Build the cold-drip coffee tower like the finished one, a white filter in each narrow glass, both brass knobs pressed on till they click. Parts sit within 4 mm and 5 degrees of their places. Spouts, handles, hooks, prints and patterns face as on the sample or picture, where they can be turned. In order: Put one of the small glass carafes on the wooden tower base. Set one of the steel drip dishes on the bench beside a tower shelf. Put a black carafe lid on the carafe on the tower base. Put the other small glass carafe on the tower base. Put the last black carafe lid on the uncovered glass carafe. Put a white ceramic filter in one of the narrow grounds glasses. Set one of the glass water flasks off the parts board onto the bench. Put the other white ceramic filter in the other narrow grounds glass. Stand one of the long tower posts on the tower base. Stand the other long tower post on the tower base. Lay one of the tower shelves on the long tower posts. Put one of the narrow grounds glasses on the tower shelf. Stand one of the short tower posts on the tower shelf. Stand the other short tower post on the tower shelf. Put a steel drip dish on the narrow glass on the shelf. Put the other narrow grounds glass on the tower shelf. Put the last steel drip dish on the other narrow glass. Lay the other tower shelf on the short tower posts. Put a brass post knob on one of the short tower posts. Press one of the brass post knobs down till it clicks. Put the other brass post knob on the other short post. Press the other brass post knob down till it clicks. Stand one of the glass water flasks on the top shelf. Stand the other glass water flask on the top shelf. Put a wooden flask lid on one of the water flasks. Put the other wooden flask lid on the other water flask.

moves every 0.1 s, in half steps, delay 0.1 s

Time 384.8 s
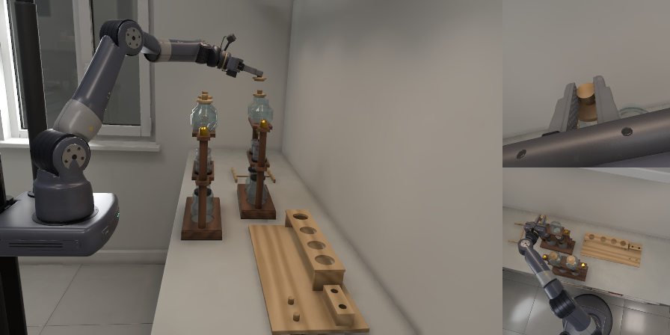C516 R508514615595528510510500401020e407491538

R472532501501524498500
R474532502500524500500
R478524501500518500500
R487514500500512500500
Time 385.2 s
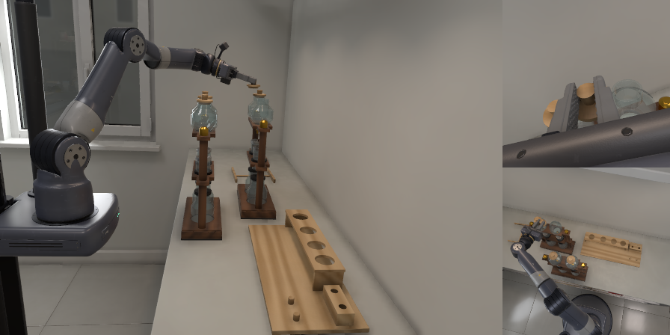C516 R503521617596528494493500400020e406495545

R493504495
R497502497
hold
hold
R509500486
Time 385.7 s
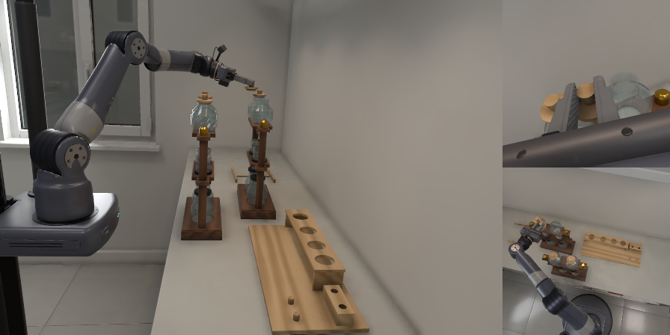C516 R502522617596528490490500401020e406497548

R520502473
R532504456
R537506447499500502500
R537508449
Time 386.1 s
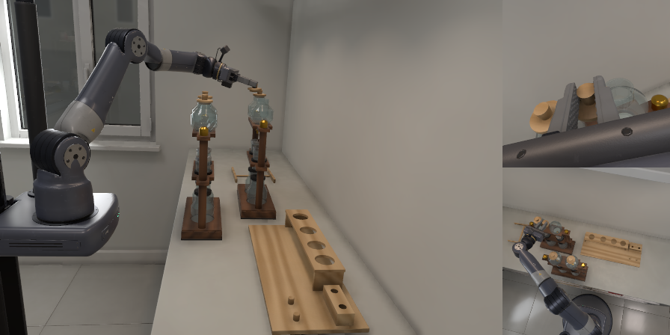C516 R506523612596527490490500401020e408496545

R529510459
R517514476
R506518489
R499518497
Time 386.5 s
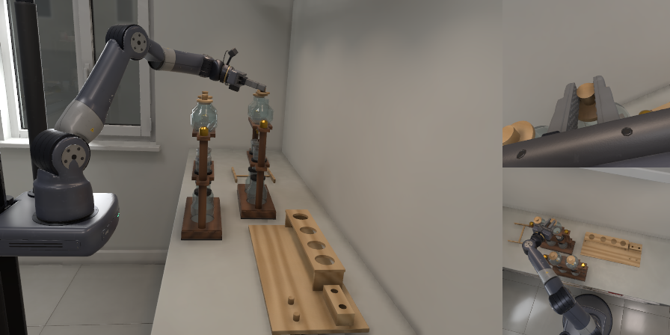C516 R513526603595528490490500401020e410494541

R499514497
R497512497
R497514497
R498506499
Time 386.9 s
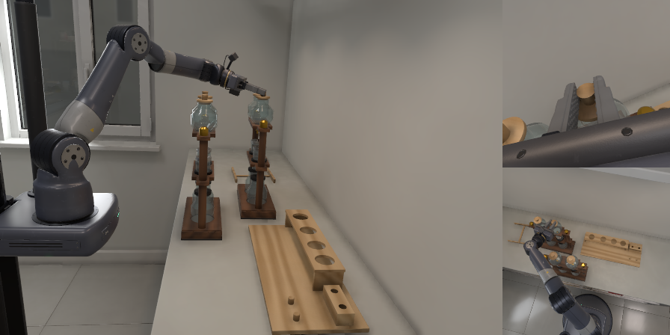C516 R513529603595528490490500401020e410494541

hold
hold
hold
R499504497497500501516
hold
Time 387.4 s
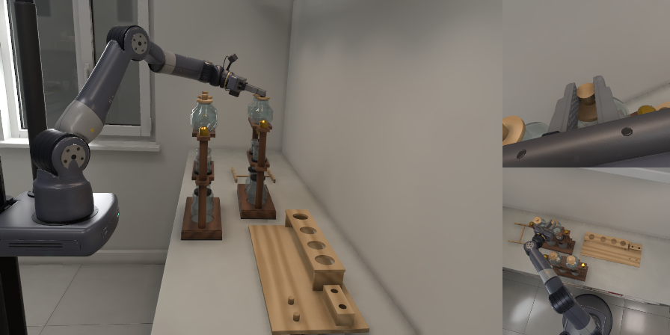C516 R513529603596528490490500401020e410494541

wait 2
R499500497
hold
R492496499
R478488501
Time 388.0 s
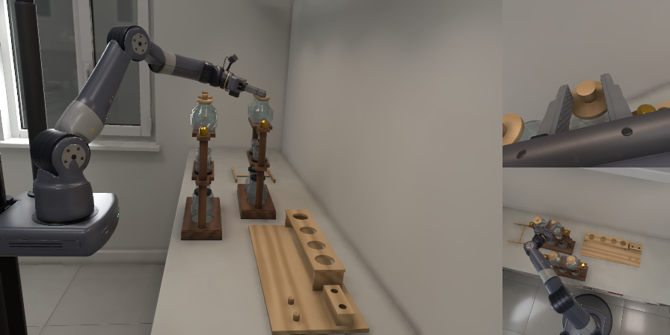C516 R513530603596528490490499401036e410494541

R459476503
R437466506
R420460512
R410458522
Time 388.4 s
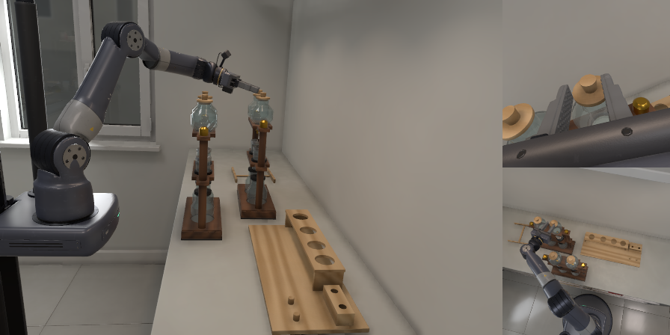C516 R504526605595528490490499401036e405491540

R403456530500500500540
R400456533500500500540
R405458530500500500540
R412462527500500500540
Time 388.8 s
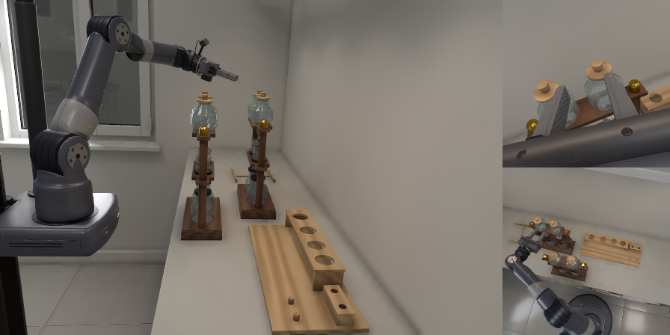C516 R483517611595528490490499400047e396488539

R427468521500500500533
R449476514
R474486508
R491494501
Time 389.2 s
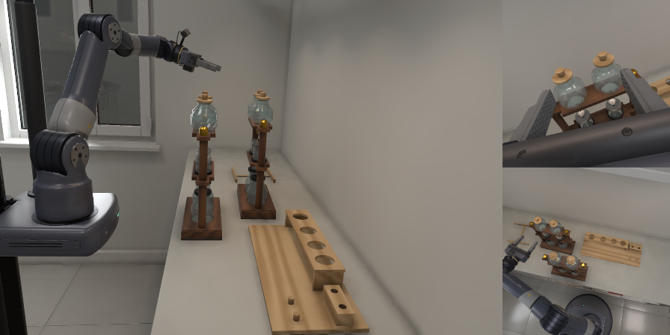C516 R468510616595528490490499400083e390488540

hold
hold
hold
hold
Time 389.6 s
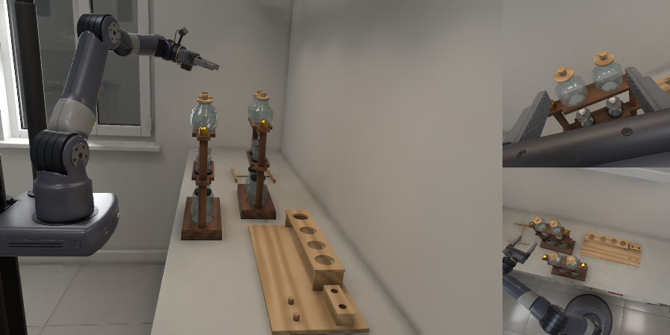C516 R467510616595528490490499400089e390488541

hold
R501500498
hold
hold
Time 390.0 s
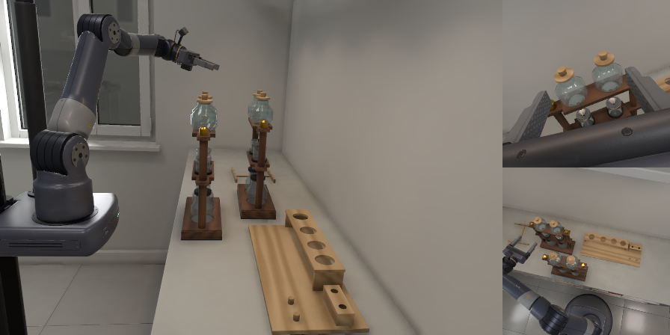C516 R467510617595528490490499400089e390488541

hold
hold
hold
hold
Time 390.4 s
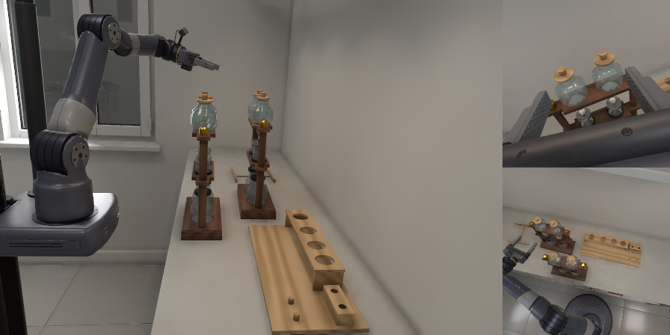C516 R467510617595528490490499400089e390488541

done
